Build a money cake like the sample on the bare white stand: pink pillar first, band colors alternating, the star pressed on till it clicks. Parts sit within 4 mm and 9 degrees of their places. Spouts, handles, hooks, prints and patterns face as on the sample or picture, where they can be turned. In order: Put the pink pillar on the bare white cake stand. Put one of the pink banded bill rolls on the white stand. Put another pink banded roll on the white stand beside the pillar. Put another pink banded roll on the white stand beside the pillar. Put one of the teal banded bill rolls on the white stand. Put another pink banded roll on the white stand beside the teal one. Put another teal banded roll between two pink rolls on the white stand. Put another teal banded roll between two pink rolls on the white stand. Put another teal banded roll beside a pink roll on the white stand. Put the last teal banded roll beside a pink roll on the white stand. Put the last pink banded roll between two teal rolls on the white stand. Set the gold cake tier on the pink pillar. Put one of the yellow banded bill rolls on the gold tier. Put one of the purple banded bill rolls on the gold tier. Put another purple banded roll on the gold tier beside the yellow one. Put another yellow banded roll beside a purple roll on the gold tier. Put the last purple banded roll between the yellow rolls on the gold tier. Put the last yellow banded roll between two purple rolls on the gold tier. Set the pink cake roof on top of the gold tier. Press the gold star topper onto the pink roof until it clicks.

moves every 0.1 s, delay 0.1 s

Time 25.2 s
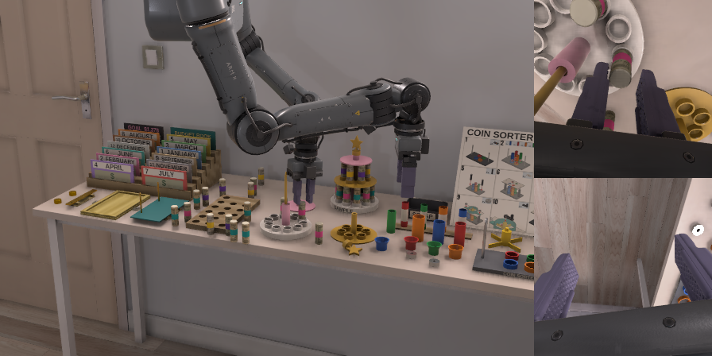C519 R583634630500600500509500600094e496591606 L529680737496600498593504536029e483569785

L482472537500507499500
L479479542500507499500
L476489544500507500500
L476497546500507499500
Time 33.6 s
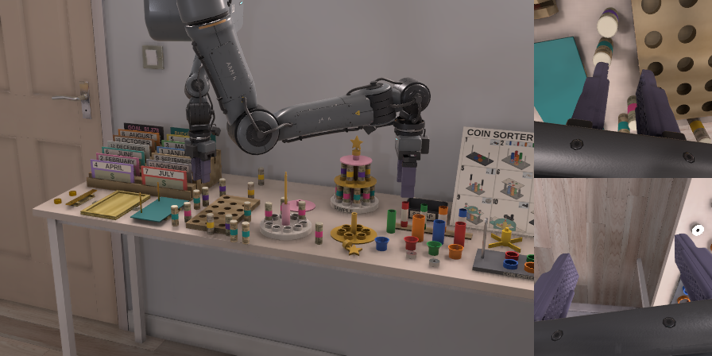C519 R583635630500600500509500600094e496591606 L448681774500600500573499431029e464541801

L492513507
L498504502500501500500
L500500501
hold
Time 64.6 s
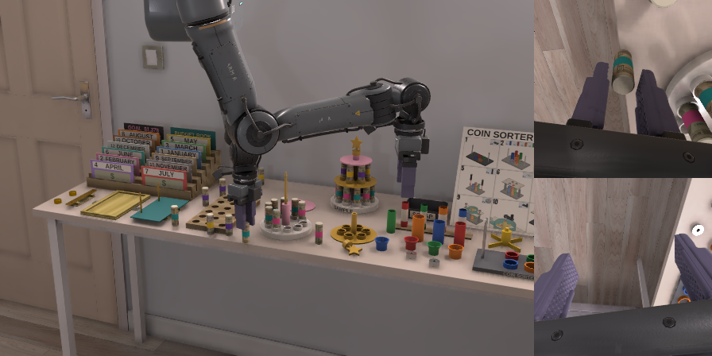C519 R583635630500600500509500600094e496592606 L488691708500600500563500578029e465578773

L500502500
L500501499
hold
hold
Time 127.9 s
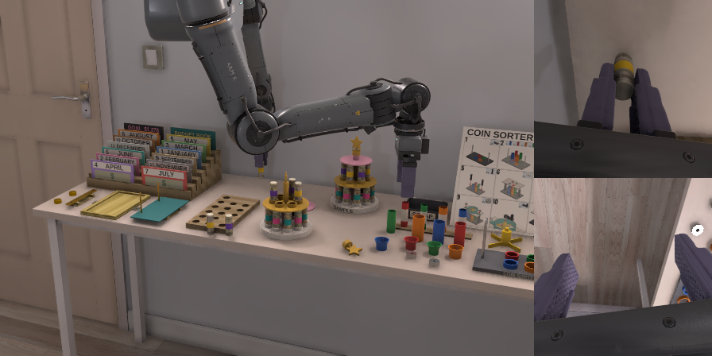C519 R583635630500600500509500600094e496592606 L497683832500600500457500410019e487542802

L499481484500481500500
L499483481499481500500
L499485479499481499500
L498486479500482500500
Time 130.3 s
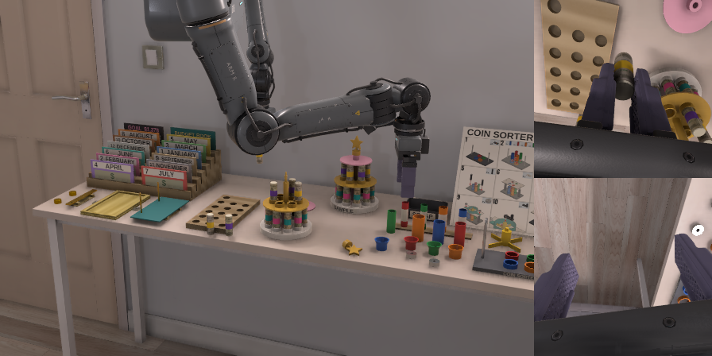C519 R583635630500600500509500600094e496592606 L497653772500600500596500472019e489516807

L505497475499482500500
L506497475499482500500
L506498476500482500500
L506499475500481500500
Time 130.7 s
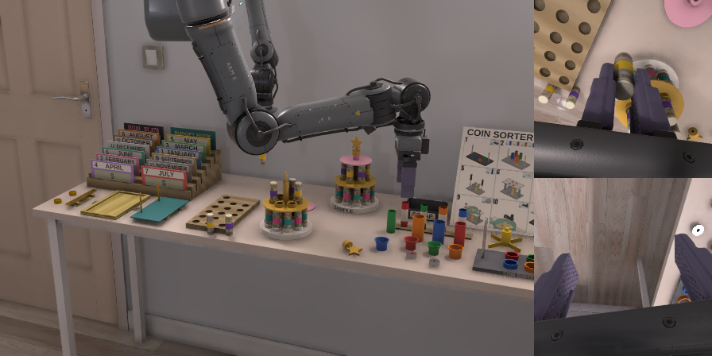C519 R583635630500600500509500600094e496592606 L500651761500600500600500500019e489521807

L507499475500481500500
L508499475500482500500
L507500475500482501500
L507500475500481500500
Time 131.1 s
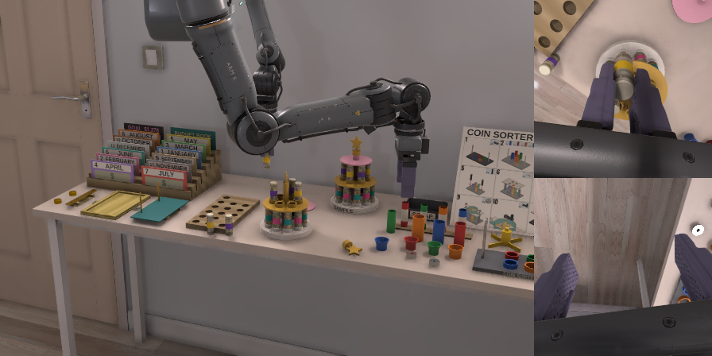C519 R583635630500600500509500600094e496592606 L503651750500600500596500529019e490529805

L507499475500481500500e506521494
L507500475500481500500
L508500475500481500500
L507500475500482500500
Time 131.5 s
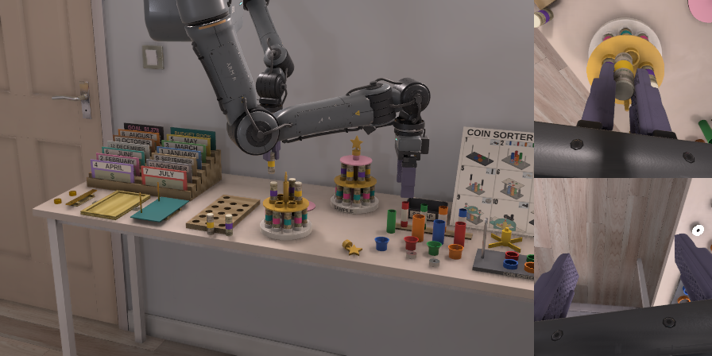C519 R583635630500600500509500600094e496592606 L507651739500600500583500555019e492540802

L507501476500482500500
L507501477500482500500
L507502478500483500500
L506504481500485501500
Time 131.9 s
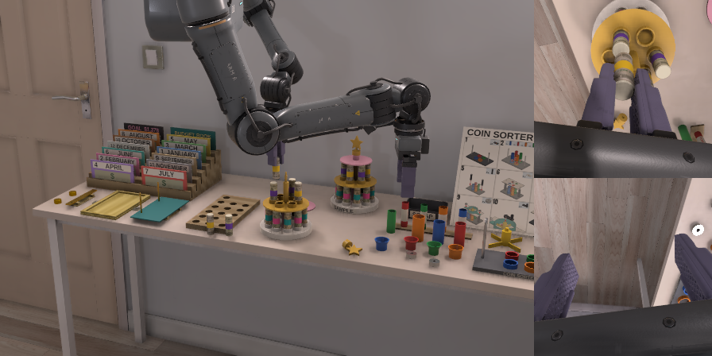C519 R583635630500600500509500600094e496592606 L510651728501600500565500576019e495551797

L504504486500488501500
L502502492500493500500
L500501498
hold
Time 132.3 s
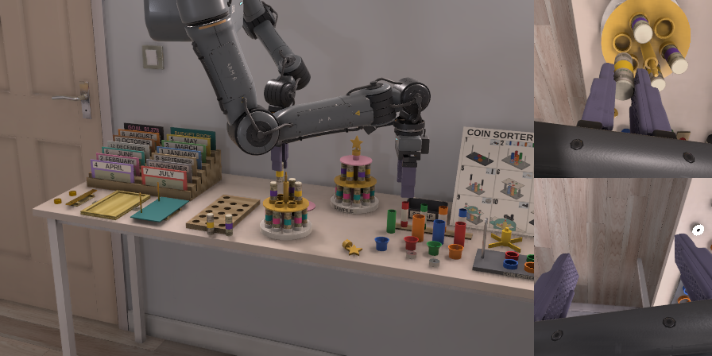C519 R583635630500600500509500600094e496592606 L512653723500600500553500585019e496556794

hold
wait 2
L500513500
L500526500
L500531499
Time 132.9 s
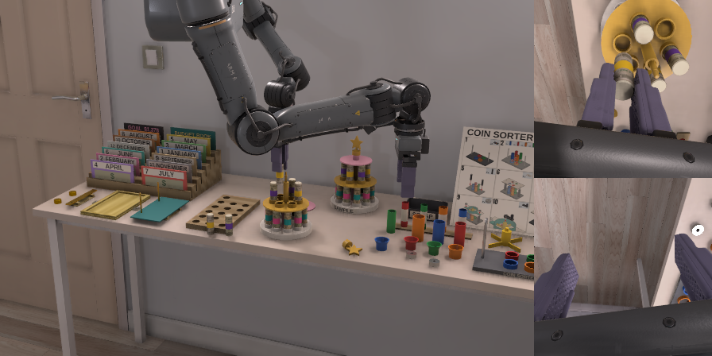C519 R583635630500600500509500600094e496592606 L512657723500600500553500585019e494558793

L500530499
L500524500
L500516500
L500508501
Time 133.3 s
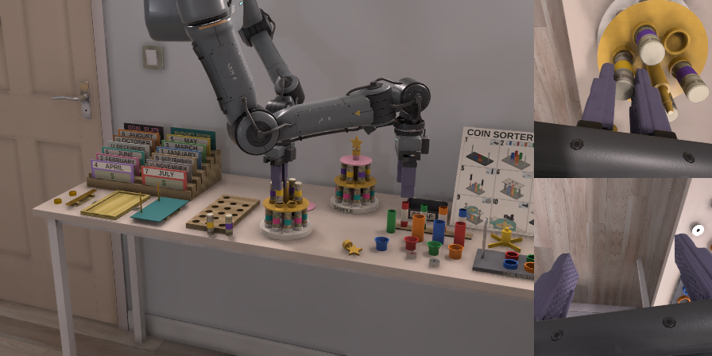C519 R583635630500600500509500600094e496592606 L512669723500600500553500584019e493562790

L500504500500500500510
hold
hold
L500500500
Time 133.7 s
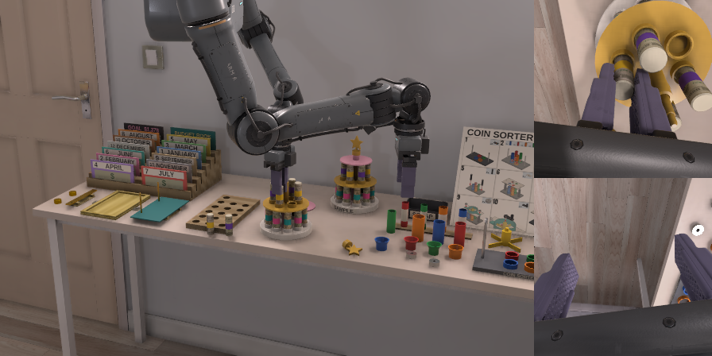C519 R583635630500600500509500600094e496592606 L512670723500600500553500584026e493562790

hold
hold
L500488500
L498475500
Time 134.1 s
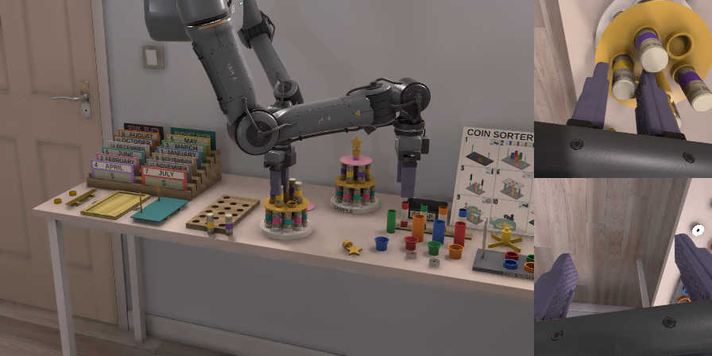C519 R583635630500600500509500600094e496592606 L512668723500600500553500585029e493562790

L491468501
L481469500500499500500
L469483501500498500500
L460500501500498500500e487489509
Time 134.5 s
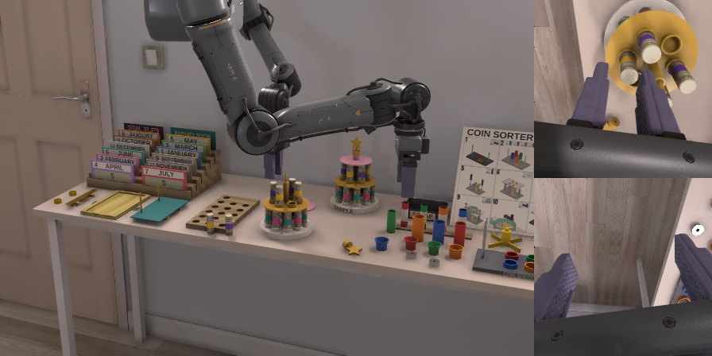C519 R583634630500600500509500600094e496592606 L504656723500600500552500585029e491555795

L458515500500498500500e486496504
L462525501e485503499
L466532501500498500500e486510495
L470535501e488516491
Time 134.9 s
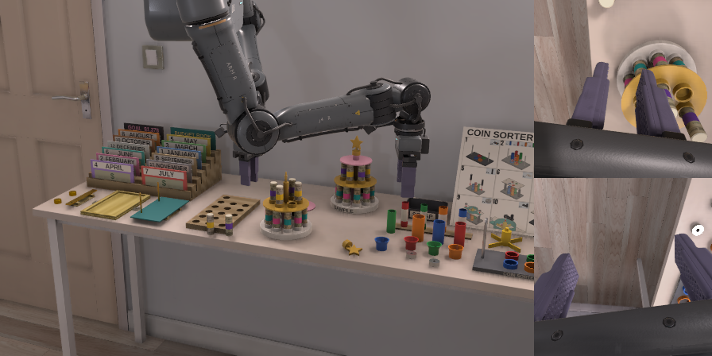C519 R583635630500600500509500600094e496591606 L486666723500600500550500587029e484557794

L475535500500498499500e490518489
L478533501
L483529501500499500500
L488523500
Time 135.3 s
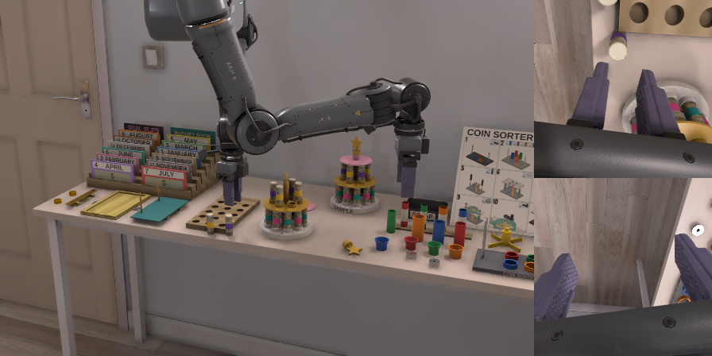C519 R583635630500600500509500600094e496591606 L476681723500600500548500588029e480565789

L494512500500499500500
L498503500
hold
hold
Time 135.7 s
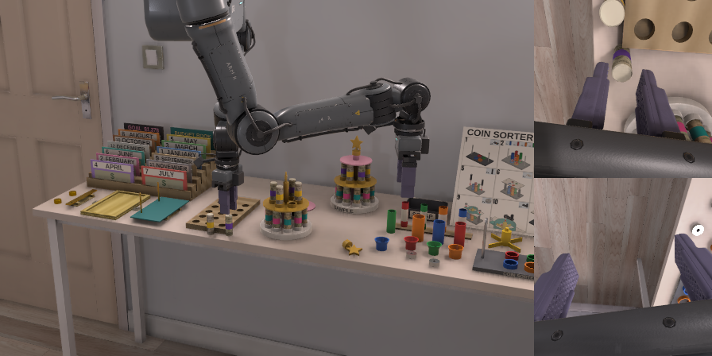C519 R583635630500600500509500600094e496591606 L475684723500600500547500588029e479566788

L500511499
L500521500
L500518499499500500500
L500511500499500500488
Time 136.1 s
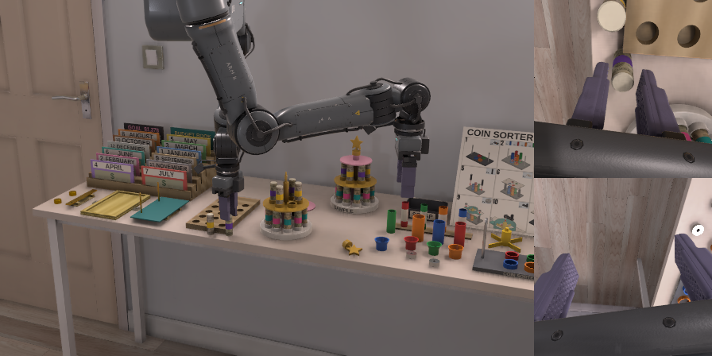C519 R583635630500600500509500600094e496591606 L475691723500600500547500588029e479570785

L500506501500500500500
hold
hold
L500500500
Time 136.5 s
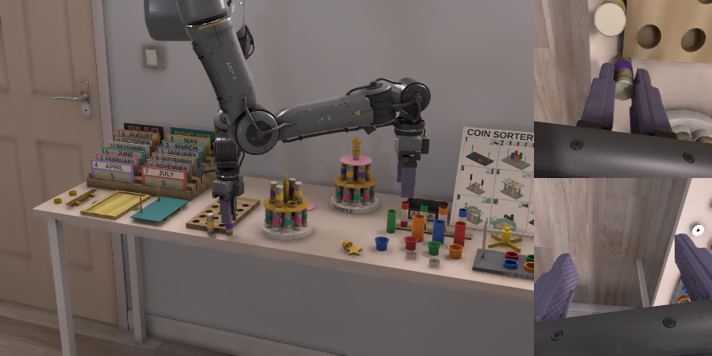C519 R583635630500600500509500600094e496591606 L475692723500600500547500588019e479570784

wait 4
L500489500
L501476500500499500500
L505469501500493500500
L510466499500487500500
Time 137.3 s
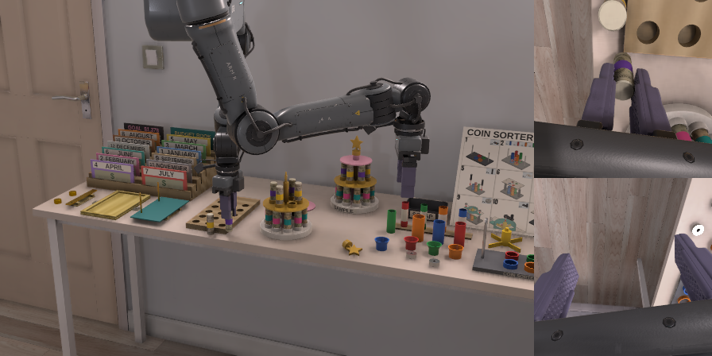C519 R583635630500600500509500600094e496591606 L475685723500600500545500589019e479566788

L517466499500484500500
L522468500500484500500e507483513
L526469500500484500500e509484511
L528470499500483500500
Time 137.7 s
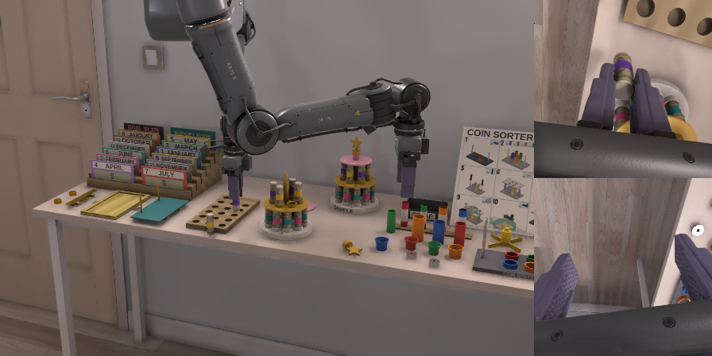C519 R583635630500600500509500600094e496592606 L483670723500600500523500597019e481558794

L527472498500483500500
L528473499500483500500
L530474499500483500500
L531475499500483500500
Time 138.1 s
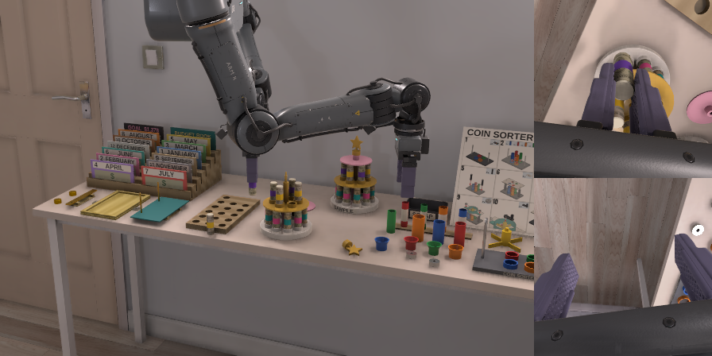C519 R583635630500600500509500600094e496592606 L496658723500600499497501600019e483555796

L532477499500483500500
L533481500501484501500
L534491499501484501500
L532502499500485501500
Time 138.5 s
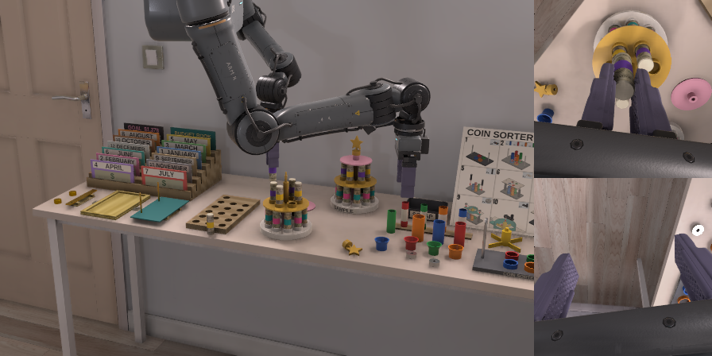C519 R583635630500600500509500600094e496592606 L511648722501600500472500596019e489559792

L524510500500487500500
L517513500501490500500
L508509499500495500500
hold
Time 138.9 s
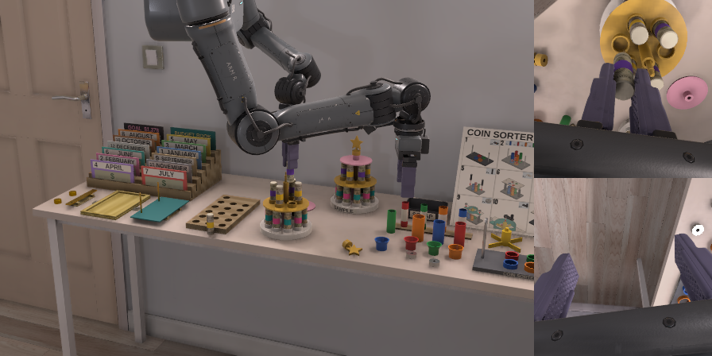C519 R583635630500600500509500600094e496592606 L521652722500600500456500590019e491563789

L499500501500500500500
hold
L500502500
L500513500
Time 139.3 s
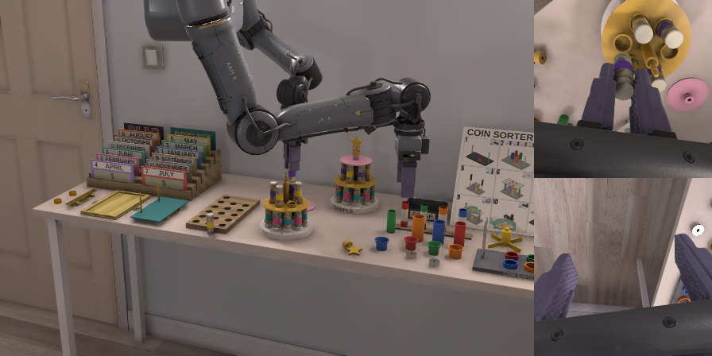C519 R583635630500600500509500600094e496591606 L521653723500600500455500589019e491563789

L499525500e497504497
L499531500
L501530501
L500523500
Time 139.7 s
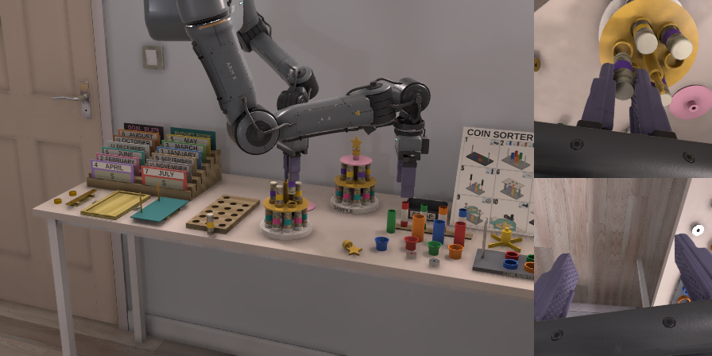C519 R583635630500600500509500600094e496591606 L521664723500600500455500589019e489566787

L499515500
L500509501
L500504500500500500510
L500502500
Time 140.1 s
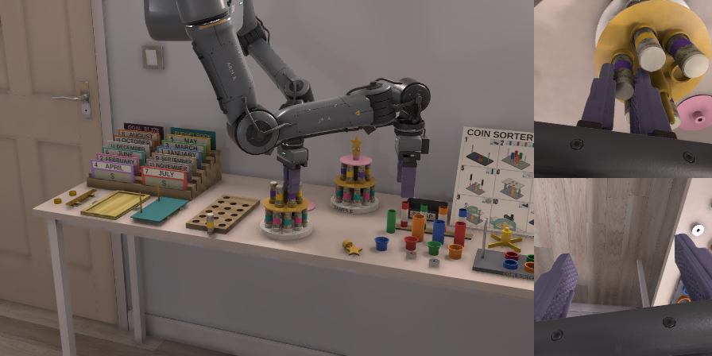C519 R583635630500600500509500600094e496591606 L521670723500600500455500589019e489567786

hold
hold
hold
hold
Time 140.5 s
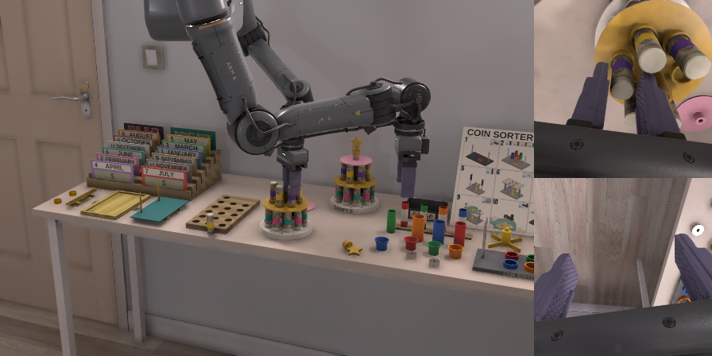C519 R583635630500600500509500600094e496591606 L521670723500600500455500589029e489567786

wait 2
L500487500
L499474500
L494466501500503500500
L486463500500507500500
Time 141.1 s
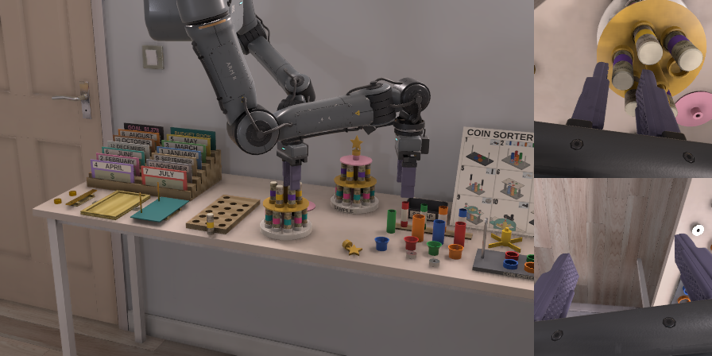C519 R583634630500600500509500600094e496591606 L520663723500600500456500590029e489564789

L473470502500509500500
L461483503500509500500
L454499503500509501500e487481514
L455512502500509500500e486484511
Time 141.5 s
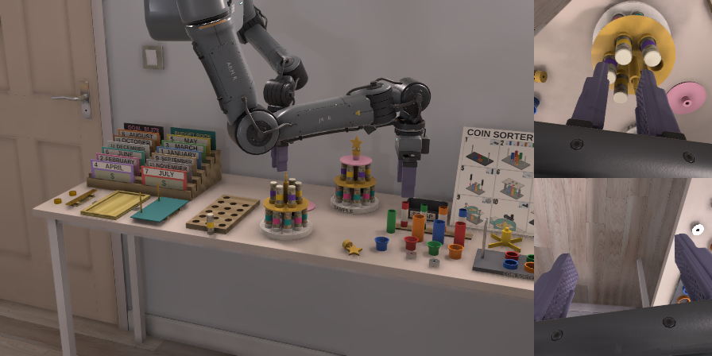C519 R583635630500600500509500600094e496591606 L506652723500600500468500595029e485556795

L457519502500509500500
L457523503500509500500
L459525503500509500500
L460526503500509500500
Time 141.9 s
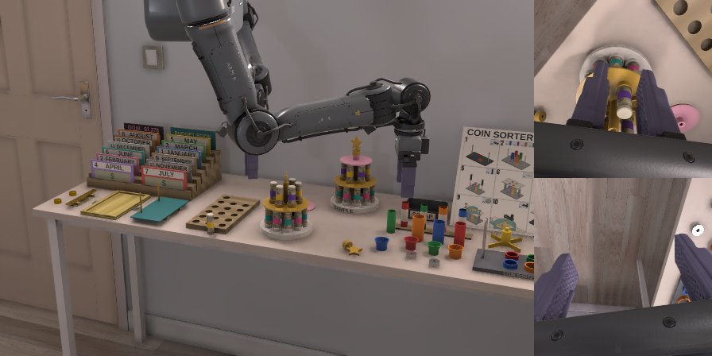C519 R583634630500600500509500600094e496592606 L487661724500600500481500598029e478554796

L461527503500509499500
L462528502500509499500
L466529502500508499500
L471528502499508500500
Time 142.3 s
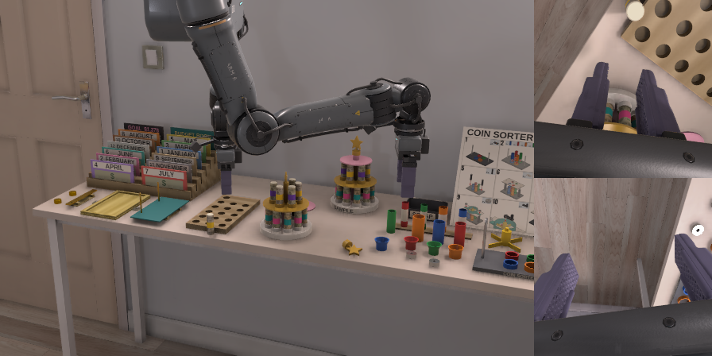C519 R583635630500600500509500600094e496592606 L470673725500600500495500600029e472560792

L478526501500507500500
L487523501500505500500e497513488
L494514500e501507494
hold
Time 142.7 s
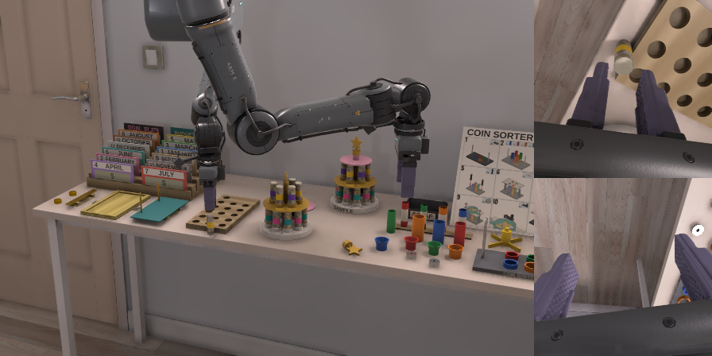C519 R583634630500600500509500600094e496591606 L461684725500600500504500600029e470565788

hold
L500499500
L500501500
L500511500
